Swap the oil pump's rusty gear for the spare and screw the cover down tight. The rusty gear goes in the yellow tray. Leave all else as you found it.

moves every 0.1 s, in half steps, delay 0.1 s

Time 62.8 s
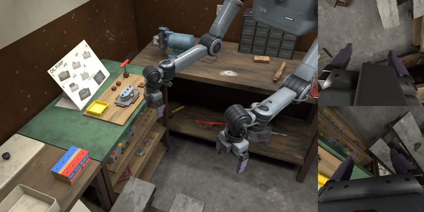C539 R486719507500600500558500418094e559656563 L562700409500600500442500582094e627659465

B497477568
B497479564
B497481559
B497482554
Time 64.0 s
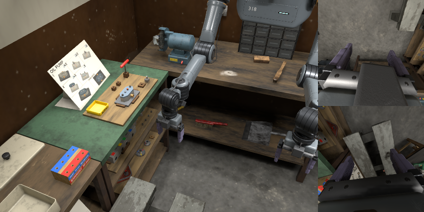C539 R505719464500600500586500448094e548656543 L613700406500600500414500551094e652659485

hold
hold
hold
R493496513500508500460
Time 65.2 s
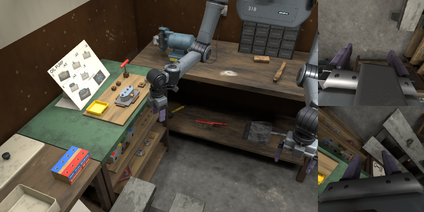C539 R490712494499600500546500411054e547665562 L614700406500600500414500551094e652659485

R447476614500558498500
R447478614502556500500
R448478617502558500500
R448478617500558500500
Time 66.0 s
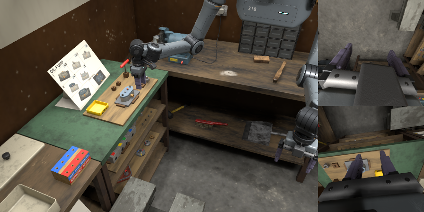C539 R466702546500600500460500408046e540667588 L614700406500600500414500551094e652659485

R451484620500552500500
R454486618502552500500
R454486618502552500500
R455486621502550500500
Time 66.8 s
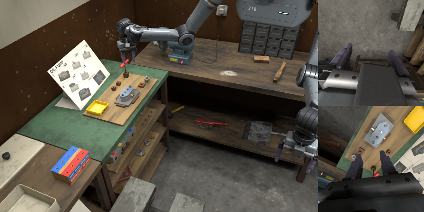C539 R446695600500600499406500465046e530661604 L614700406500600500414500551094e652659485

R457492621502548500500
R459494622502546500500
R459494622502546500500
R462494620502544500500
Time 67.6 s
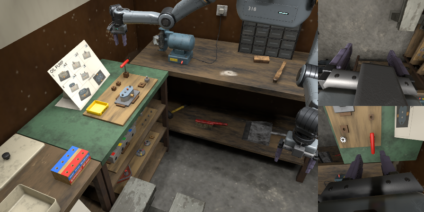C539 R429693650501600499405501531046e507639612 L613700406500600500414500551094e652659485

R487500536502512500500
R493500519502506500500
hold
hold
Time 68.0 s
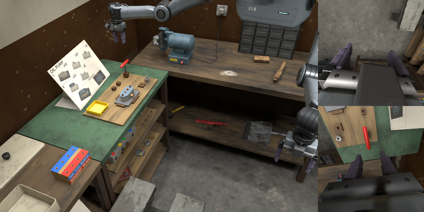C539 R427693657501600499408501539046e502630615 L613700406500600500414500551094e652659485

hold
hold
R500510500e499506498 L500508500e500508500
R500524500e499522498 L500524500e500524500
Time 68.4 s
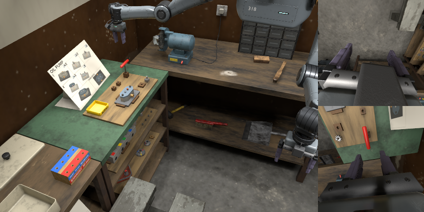C539 R427693657500600500408500539046e502630615 L614700406500600500414500551094e652659485

R500538500e499536498 L500540500e500538500
R500548500e499542498 L500550500e502544500
R500552500e499542498 L500552500e504544501
R500548500e500542498 L500548500e502542500
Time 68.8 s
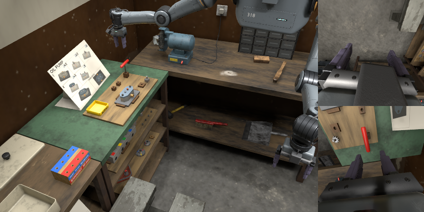C539 R427703657500600500408500539046e501637614 L613709406500600500414500551094e652666485

R498540500e500542498 L500538500e500540500
R498538500e500542498 L500538500e500540500
R500540500e500540498 L500540500e500540500
R502536500e500540498 L500536500e498540500
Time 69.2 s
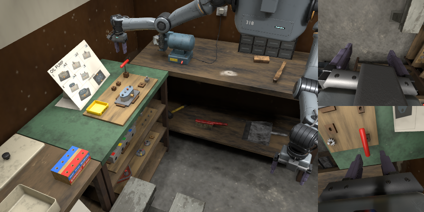C539 R427712657500600500408500539046e501646614 L613719406500600500414500551094e652675485

R500524500e500540500 L500524500e496538499
R498510500e500522500
Re500504500
hold
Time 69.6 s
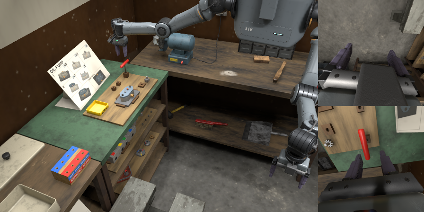C539 R427716657500600500408500539046e501654615 L614723406500600500414500551094e652683485

hold
L502502500
R502504499
R503512495
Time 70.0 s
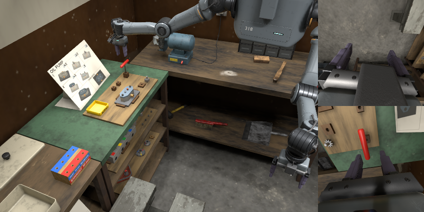C539 R427716657500600500408500539046e501653615 L614723406500600500414500551094e652682485

R507526489
R511538482
R513546481
R510550484500502502500
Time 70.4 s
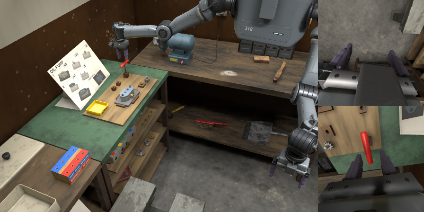C539 R429723654500600500408500539046e503656613 L614723406500600500414500551094e652682485

R505546489
R501538494
R500528500
R500514502
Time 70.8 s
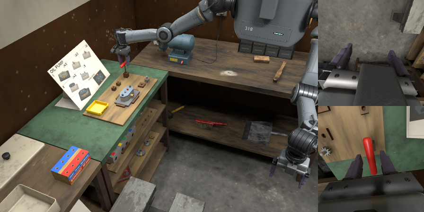C539 R430732652500600499408500539046e504659610 L614723406500600500414500551094e652682485

hold
hold
R500500500500500500460
R502500500500500500460
R500500500500500500460
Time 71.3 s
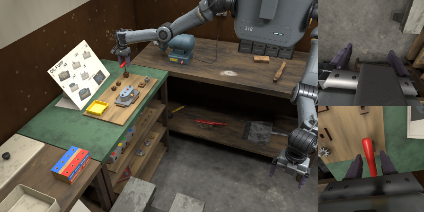C539 R430733652500600500408500539046e503659611 L614723406500600500414500551094e652682485

R500500498500500498460
R500500500500500500470
hold
hold
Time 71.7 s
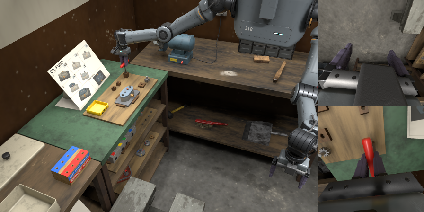C539 R430734652500600500408500539018e503659611 L614723406500600500414500551094e652682485

hold
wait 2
R500484500
R500468500
R498452500
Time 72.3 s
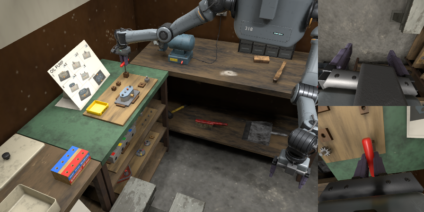C539 R430731652499600500408499539018e504659610 L614723406500600500414500551094e652682485

R500442498
R501438494500504498500
R504444484500510498500
R511460457500524500500
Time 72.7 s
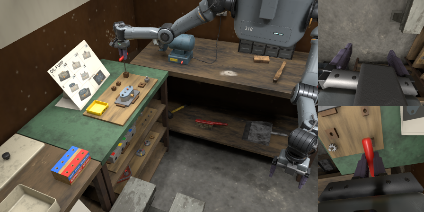C539 R430718651500600500409500541018e505660611 L614723406500600500414500551094e652682485

R518478428500542500500
R522492403499556498500e531536501
R526500389498564500500e540542506
R526502395498560500500e545544501
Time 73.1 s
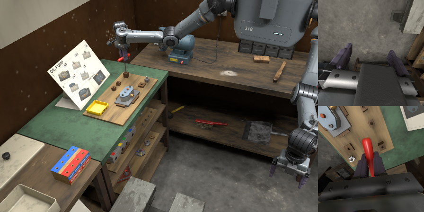C539 R434714634499600501428499570018e510666612 L614723406500600500414500551094e652682485

R524502405496554499500e546548489
R523502409498554500500e545548476
R524500405500556500500e543544468
R520500410500552500500e533534465
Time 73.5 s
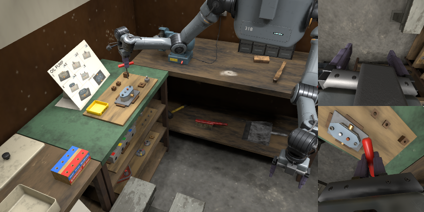C539 R440714612500600501464499593018e520676610 L614723406500600500414500551094e652682485

R514500435498538500500e521522474
R507500465498524500500e510512484
R503500486e504504493
R501500496
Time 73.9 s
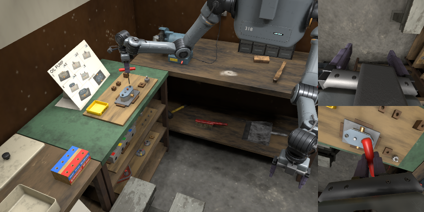C539 R443714600500600500488500599018e525682605 L614723406500600500414500551094e652683485

hold
hold
R500508500
R502516499
R503514497
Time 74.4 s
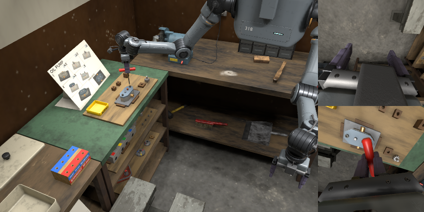C539 R443715600500600500488500599018e526682604 L613723406500600500414500551094e652682485

R500510498
R500508500
R500506500
R500504500
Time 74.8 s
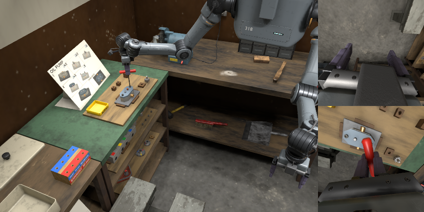C539 R443717600500600500488500599018e526683603 L614723406500600500414500551094e652682485

R500502500
hold
hold
R500502500500498500500
R500504500500494500500
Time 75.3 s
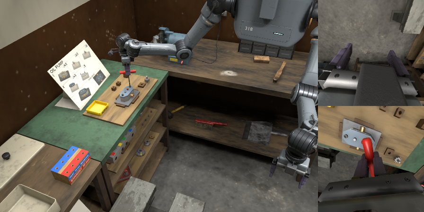C539 R443718600500600500488500599018e527683603 L614723406500600500414500551094e652682485

R500502500500488500500
R500500500500474500500
R500500500500438500500
R500500500500402500500
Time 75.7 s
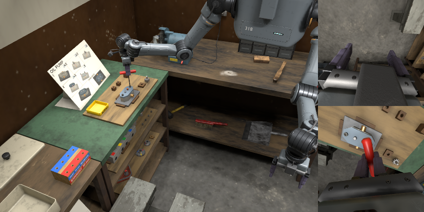C539 R443718600500600500477500597018e527683602 L614723406500600500414500551094e652682485

R500500500500386502500
R500500500498384501500
R500500500498384500500
R500500500500384500500
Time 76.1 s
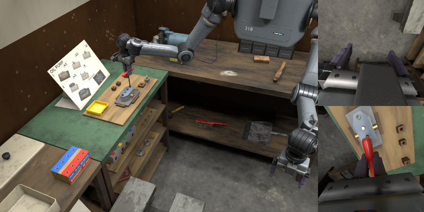C539 R443718600500600500413500550018e530685598 L614723406500600500414500551094e652682485

R500500500498384500500
R500500500498384500500
R500500500498384500500
R500500500498392500500
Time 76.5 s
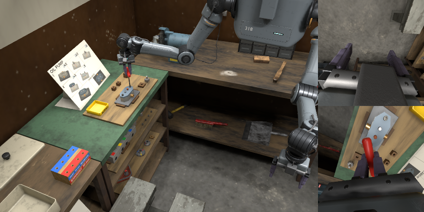C539 R443718600500600500407500463018e531686593 L614723406500600500414500551094e652682485

R500500500500424500500
R500500498500460500500
hold
R500500500498496500500
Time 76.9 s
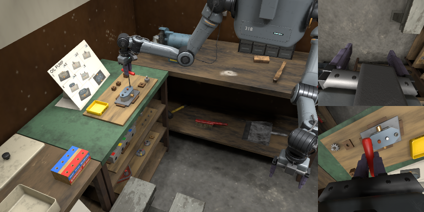C539 R443718600500600500444500417018e530686590 L614723406500600500414500551094e652682485

hold
hold
R500492498
R500484498500502500500
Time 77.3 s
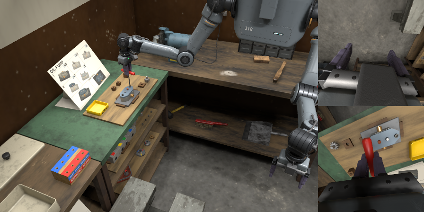C539 R443718600500600500446500416018e530686590 L614723406500600500414500551094e652682485

R499478496500510500500
R496480493498524500500e491494494
R493488486500548500500e490494498
R489496477500574500500
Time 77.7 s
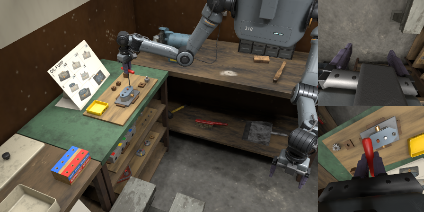C539 R443715599500600500438499421018e529686589 L614723406500600500414500551094e652682485

R488500472500590500500
R487500470500596500500
R487498470500598500500
R487498468500600500500
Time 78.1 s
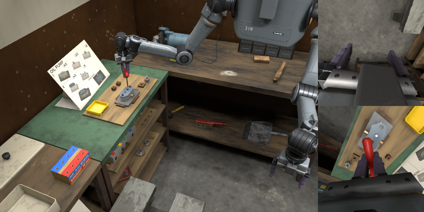C539 R440714593500600500403500475018e527684591 L614723406500600500414500551094e652682485

R487500468500600500500
R485500469500600500500
R485498469500598502500
R487498468500598502500
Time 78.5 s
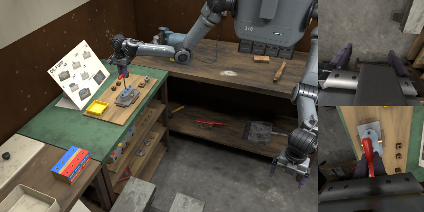C539 R437714586500600500413500550018e523682593 L614723406500600500414500551094e652682485

R489500470500596500500
R488500472500590500500
R489498479500568500500
R495500486500542500500
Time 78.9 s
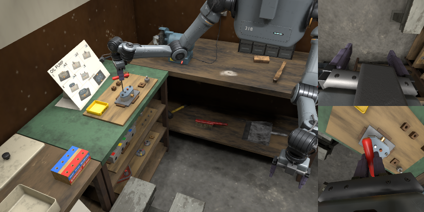C539 R435714579500600500469500595018e518678592 L614723406500600500414500551094e652682485

R497500495500520500500
hold
hold
hold
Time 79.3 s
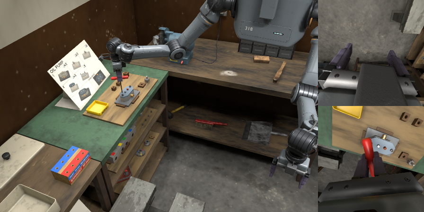C539 R434714578500600500489500599018e516677592 L614723406500600500414500551094e652682485

R502508500500500500500
R502516500
R500516500
R498510500
